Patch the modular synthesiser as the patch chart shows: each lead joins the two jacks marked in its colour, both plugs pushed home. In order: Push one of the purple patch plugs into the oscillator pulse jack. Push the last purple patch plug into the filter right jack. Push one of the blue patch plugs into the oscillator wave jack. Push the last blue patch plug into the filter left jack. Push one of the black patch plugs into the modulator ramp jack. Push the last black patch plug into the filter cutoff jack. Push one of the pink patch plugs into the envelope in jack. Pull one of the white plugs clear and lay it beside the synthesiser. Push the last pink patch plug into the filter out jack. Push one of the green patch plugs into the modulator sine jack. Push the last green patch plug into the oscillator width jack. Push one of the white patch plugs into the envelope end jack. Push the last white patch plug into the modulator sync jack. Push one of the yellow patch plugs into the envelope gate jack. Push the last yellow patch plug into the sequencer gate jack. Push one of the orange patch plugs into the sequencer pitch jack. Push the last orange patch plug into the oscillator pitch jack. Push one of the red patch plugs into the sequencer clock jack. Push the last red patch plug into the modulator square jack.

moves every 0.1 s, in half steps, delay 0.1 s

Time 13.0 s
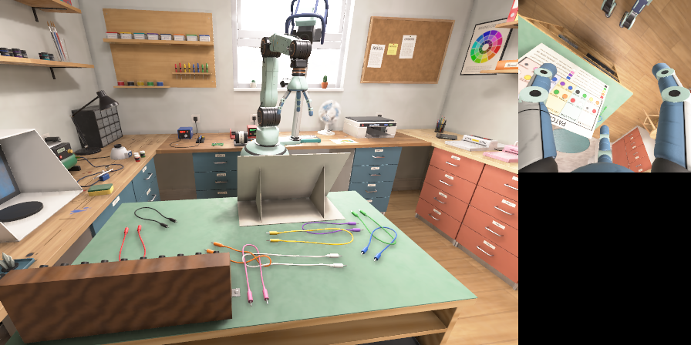C522 R543538522500600500597500524142t500418647i571541647m429541647e516464604

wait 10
R500492500
R501476497e500480500
R501462497e500460500
R501462497e500450500
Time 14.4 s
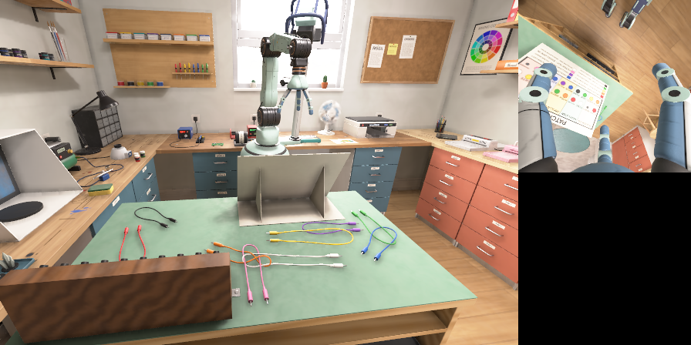C522 R543535523500600500597500524142t500418647i571541647m429541647e516463604

R501478497e500460500
R499492503
hold
hold
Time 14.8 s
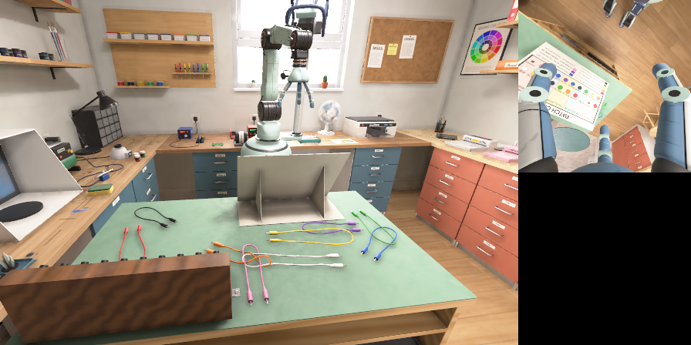C522 R543529522500600500597500524142t500418647i571541647m429541647e516454604

hold
hold
R515512487503496501500t500504500i496498500m504498500
R528524481507494503500t500512500i490494500m510494500
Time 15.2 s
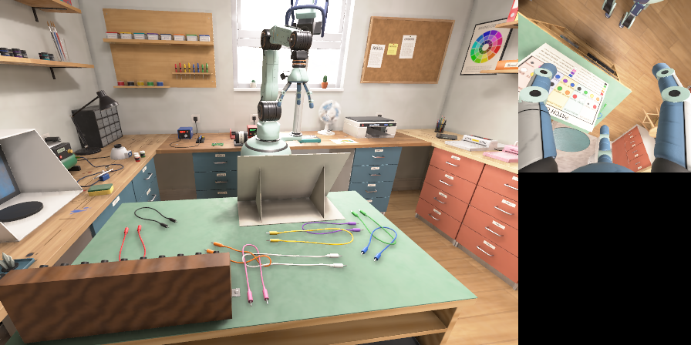C522 R543530523500600500597500524142t500418647i571541647m429541647e516455604

R544536472509490503500i490494500m510494500
R557546463511488502500t500510499i491495499m509495499
R564552458511488502500t500506500i491495500m509495500
R564552458511488502500t500505500i490495500m510495500
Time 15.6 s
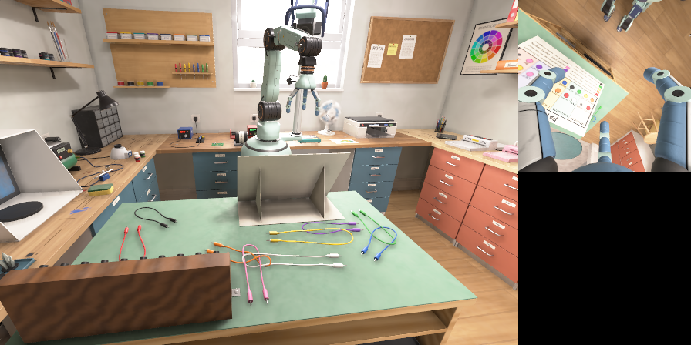C522 R552537517497600507595501530122t500431647i559534647m441534647e521457591

R561550462508490502500t500505500i490494500m510494500
R556546466506492501500t500507500i490494500m510494500
R543534475503494501500t500508500i490494500m510494500
R529522482502494499500t500508500i490494499m510494499
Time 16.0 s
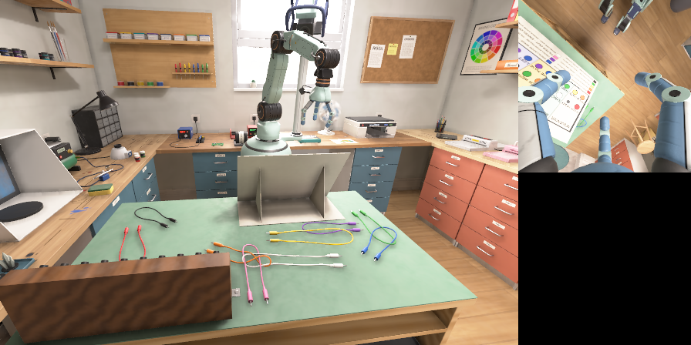C522 R565548509494599514593500538099t500438647i548528647m452528647e530462574

R513512491t500508500i490494495m510494495
R503504498t500509500i490494491m510494491
Rt500509500i488493487m512493487
Rt500511495i490494490m510494490
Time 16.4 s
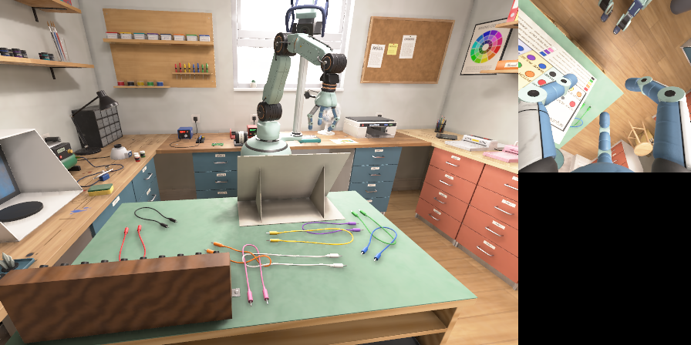C522 R569551506494599514592500540071t500449647i534520642m465520642e533465570

Rt500512491i491495495m509495495
Rt500512489i491495499m509495499 B503498499
Rt500513491i491495500m509495500 B508494498
Ri495497500m505497500 B516488496
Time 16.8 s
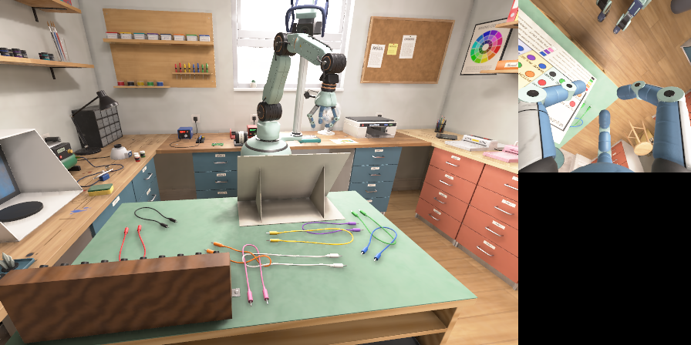C522 R569551506494599514592500540043t500464638i523513633m477513633e533464570

Rt500507497i496498499m504498499 B524482495
Rt500505499 B531477493
Rt500505500i498499500m502499500 B537472491
Rt500505500 B541469490
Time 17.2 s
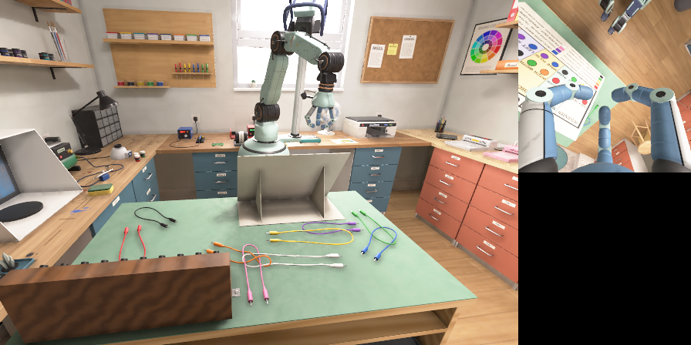C522 R563551495494599514592500539027t500474633i517510633m483510632e527464559

Rt500504498i497498498m503498498 B544467490
Rt500502500i500499500m500499500 B546465489
Rt500503499i496498498m504498498 B548464489
Rt500500501i501501501m499501501 B547464489
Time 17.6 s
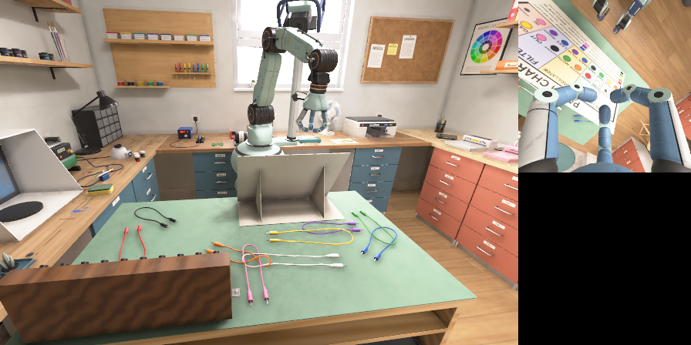C522 R550551471495599514593500536020t500479632i515508632m486508632e516464537

Rt500502501 B547465489
B543467489
B540470490
B535474492
